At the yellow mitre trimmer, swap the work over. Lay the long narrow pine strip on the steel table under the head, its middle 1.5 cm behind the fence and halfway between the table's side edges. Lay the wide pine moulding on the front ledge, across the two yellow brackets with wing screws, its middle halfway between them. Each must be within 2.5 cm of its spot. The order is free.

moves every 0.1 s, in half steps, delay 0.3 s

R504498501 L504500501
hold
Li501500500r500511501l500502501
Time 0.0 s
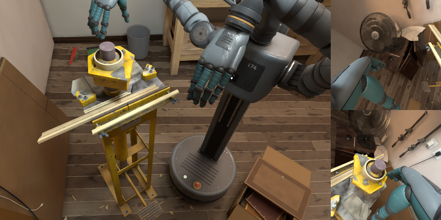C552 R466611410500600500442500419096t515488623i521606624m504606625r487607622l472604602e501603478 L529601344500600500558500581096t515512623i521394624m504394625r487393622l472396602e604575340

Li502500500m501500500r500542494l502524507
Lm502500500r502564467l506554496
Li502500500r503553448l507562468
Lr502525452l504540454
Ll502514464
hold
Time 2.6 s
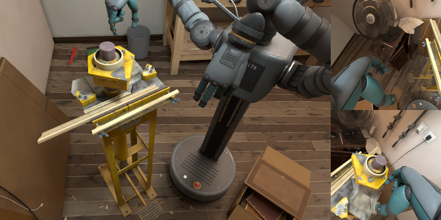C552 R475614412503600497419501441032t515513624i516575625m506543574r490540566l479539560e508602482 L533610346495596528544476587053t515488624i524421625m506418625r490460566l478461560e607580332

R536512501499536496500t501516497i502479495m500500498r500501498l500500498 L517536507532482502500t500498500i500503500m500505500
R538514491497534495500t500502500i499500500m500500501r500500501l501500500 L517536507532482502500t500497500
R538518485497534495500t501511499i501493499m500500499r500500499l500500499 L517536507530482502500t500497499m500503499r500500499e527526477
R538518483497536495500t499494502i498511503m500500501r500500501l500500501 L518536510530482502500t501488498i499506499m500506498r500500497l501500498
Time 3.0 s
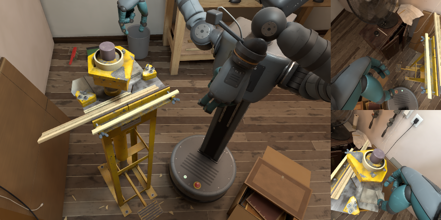C552 R483616414504600494406502466017t515522624i516566624m506543573r490540565l479539559e515597484 L535617349488586550533456584034t515477624i524429625m506428625r490460566l478461560e611586326

R540518484497536495500r500500501e514464480 L518536512532482502500t500498500i500502500m500501500r501500500l501500500
R540518486497536495500m500500501e501468476 L516536513532482502500t500493499i500504499m500504499r500500499l500500498
R538518485497536495500t500497500e500468471 L511536516532482502500t499505501i500497500m501497501r500500501l500500501
R538518483497536495500e502464468 L508536522532482504500
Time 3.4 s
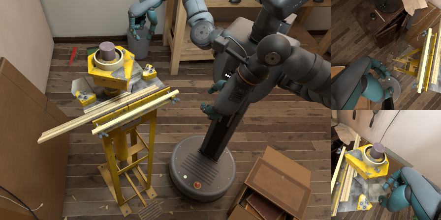C552 R491620410506599490400505492016t515525624i515568625m506543574r490540565l478539559e520589481 L538625352478571567522437574022t516470623i523434625m506434624r490460565l479461559e618593321

R536520483497536495500e503464464 L508538522532482504500r500500501
R534520484497536495500e502464462 L509538524532482502500
R522526480497536495500e495466456 L509538524530482502500
R507534477497536495500e484468448 L509536524530482502500
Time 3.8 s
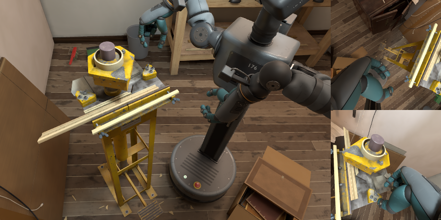C552 R498624406505599487402508520020t515522624i515571626m506543574r490540566l478539560e521581475 L539633356466552578515421559028t515474624i523431625m507431625r490460566l479461560e623601316

R497538473497536495500e475472444 L507538524532482502500
R491540472495536497500e472478439 L507538526532482502500
R491542472495536497500e470484439 L507538526532484502500
R491542472497536495500e468488434 L509538526532484502500
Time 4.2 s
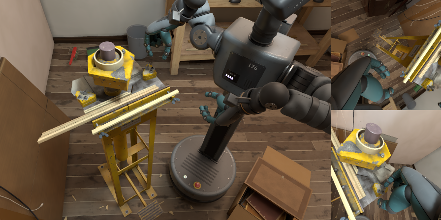C552 R501632401505599484412512545020t515522624i515571626m506543574r490540566l478539560e518574464 L540640362454532583509409540029t515475624i523431625m507431625r490460566l479461560e629608314

R491540472497536495500e466494434 L507536526530482502500
R491540472496534497500e464502438 L507534526528482502500
R489542475496528497500e460510445 L506528522522486502500
R484544478498518498500e458518455 L505520515516492501500
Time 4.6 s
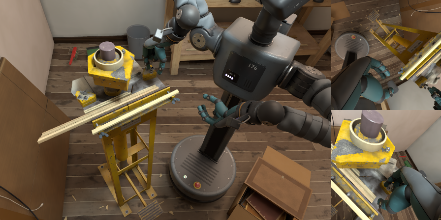C552 R498641394503598480428516567020t515522624i515571626m506543574r490540566l478539560e512572450 L541648367443510581507402518029t515475624i523431625m507431625r490460566l479461560e634617313

R483538484498510500500e458524467 L504510509508496500500
R484530489e462526478
R491518494e474520489 L501500504500500500500
R498506500
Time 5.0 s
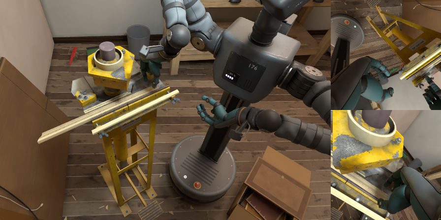C552 R495650388501598479439517578020t515522624i515571626m506543574r490540566l478539560e503575440 L541652370437499577507400505029t515475624i523431625m507431625r490460566l479461560e636621313

hold
L502498500
hold
hold
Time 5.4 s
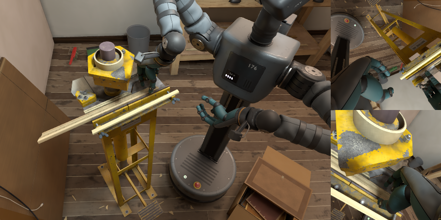C552 R493653387501598478439518578020t515522624i515571626m506543574r490540566l478539560e500578439 L541652371437499577507400505029t515475624i523431625m507431625r490460566l479461560e636621313

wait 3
R504500503
R506504501
R507506497500500498500e488508489
R505508497e482514490
R502510500e485514493
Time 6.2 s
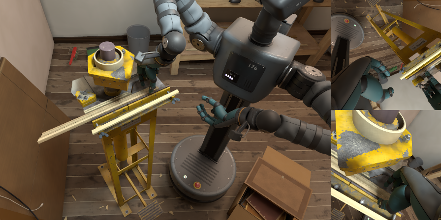C552 R494653387501598478439518578020t515522624i515571626m506543574r490540566l478539560e500578439 L541652370437499577507400505029t515475624i523431625m507431625r490460566l479461560e636621313

R502510502e491510494
R502508502e495506493
R502508502
R502498500
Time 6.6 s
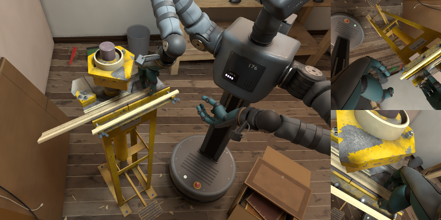C552 R494655387502598479440518578020t515522624i515571626m506543574r490540566l478539560e497580437 L541652370437499577507400505029t515475624i523431625m507431625r490460566l479461560e636621313

Ri500502500
R502500500
hold
hold
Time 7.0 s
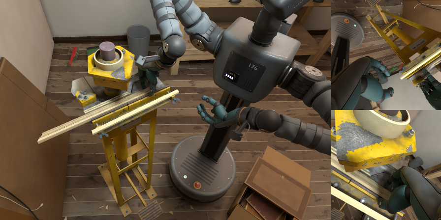C552 R494655387501598479439518578020t515522624i515571626m506543574r490540566l478539560e497580437 L541652370437499577507400505029t515475624i523431625m507431625r490460566l479461560e636621313

hold
R502500502t500505500i500496500
R502502502500500502500t500510500i500490500
Rt500503500i500497500r500500499
R502502500t500506499i500494499m500500497r500500497l501500498
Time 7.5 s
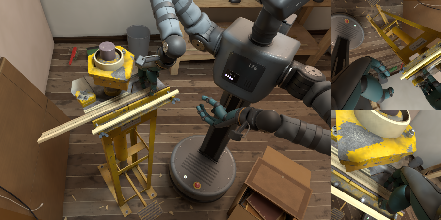C552 R494655387502598479439518578019t515523624i515571625m506543574r490540566l478539560e497580437 L541652370437499577507400505029t515475624i523431625m507431625r490460566l479461560e636621313

hold
R504500503t501507499i501493499m500500497r500500497l501500497
R513500509500500498500m500500497r500500497
R521500517503498496500m500500497l500500498
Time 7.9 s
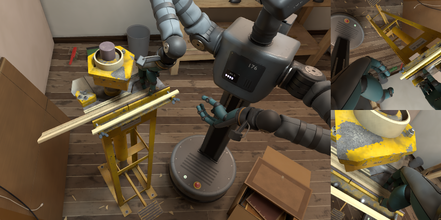C552 R494656387501598479439517578012t515528624i515566625m506543572r490540564l479539558e497580437 L541652370437499577507400505029t515475624i523431625m507431625r490460566l479461560e636621313

R534502525503498496500m500500497r500501497l500500498
R543502529503500496500t499506498m500500497l500501498
R545502531505500495500
R544502533506498493500
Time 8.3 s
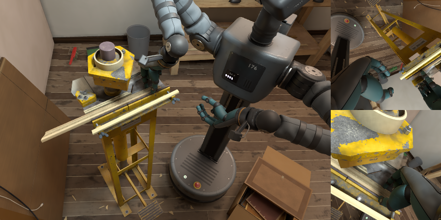C552 R498656390503598480439517577011t516528625i516565626m506544569r490540561l479539556e498579439 L541652370437499577507400505029t515475624i523431625m507431625r490460566l479461560e636621313

R546500534506498493500
R545500531503498495500e516488509
R538500526503500496500e519486506
R529500520503500496500e516488503
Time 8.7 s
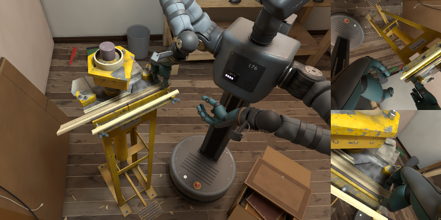C552 R508656397507598483439517577011t515528624i516565626m506544567r490541560l479540554e500578441 L541652370437499577507400505029t515475624i523431625m507431625r490460566l479461560e636621313

R514500511e508494502
hold
R502500502500500498500
hold
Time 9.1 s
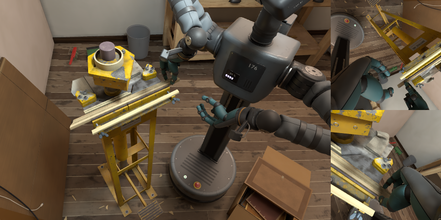C552 R513655401508598485439517577010t515529624i516564626m506544567r490541560l479540554e504575443 L541652370437499577507400505029t515475624i523431625m507431625r490460566l479461560e636621313

Rt500504499i500496499r500501499l500500499 L499500504t500499500i500501500m500501500
R502498500t500501500i500499500l500500499 L493504517t501496499
R502496500t500499500i500501500r500499500l500500501 L483508533t500499500
R500486500t500498500i500502500r500499501l500500501 L468514555t501496499m500501499
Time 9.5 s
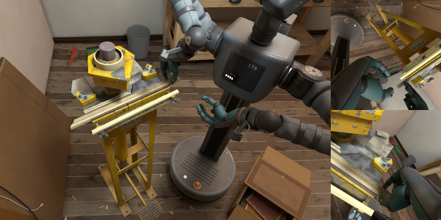C552 R514655401509598485439518578010t515529624i516564626m506544567r490541560l479540554e504575443 L541652371437499577507400505029t515475624i523431625m507431625r490460566l479461560e636621313

R496476499t500497500i500503500 L460516567t501492499i500503500m499504499r500500498l500500498
R495476497498498500500i500504500m500500502r500500502l500500502 L468512555t501488497i500505499m499506498r500500497l501500497
R493480496496498499500m500500505r500501503 L480508537e445468507
R493482494496500499500i499501500r500500504 L486506528t499508502i500498501m500497502r500500502l500500502e455462511
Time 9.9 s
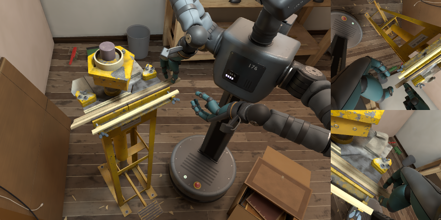C552 R513652400509598485439517578013t515527624i516566626m506544567r490540560l478540555e504575444 L535655381437499577507400505023t515471623i523432625m507433624r490460566l479461559e622616311

R493484493496500497500m500500505r500500504l500500502 L489504534502502500500m501495502r500500502l500500502e443422531
R493484493496500497500m500500502r500499503 L488506530500500500500r500500502e428380561
R491482494496500499500m500500502 L485506522r500500501
R484478487493498496500m500500502r500500501l501499502 L478506530t500501500
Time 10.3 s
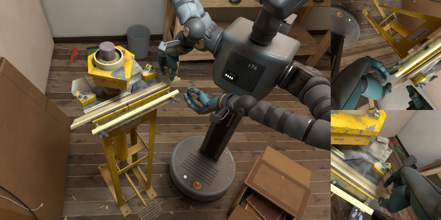C552 R511648399511598483439520577015t515526624i515569626m506543572r490541564l478540557e504576447 L531656389437498578507400504022t515470624i523433625m506433625r490460565l479461559e609605315

R471468472485496493500 L466506548e419450577
R466468469483498493500 L463506550e429480559
R472476476487498495500 L474504540e455498532
R487486485492498498500 L487500522e477504512
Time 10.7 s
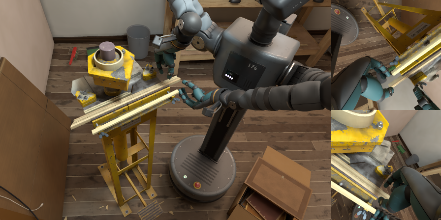C552 R507643395515596476439528574015t515526624i515569626m506543574r490540566l479539559e502579450 L525658396437499577507400505027t515474625i523432626m507432625r490460566l479461559e593585333

R500492492496500499500 L500500508e491504502
Le498504498
hold
hold
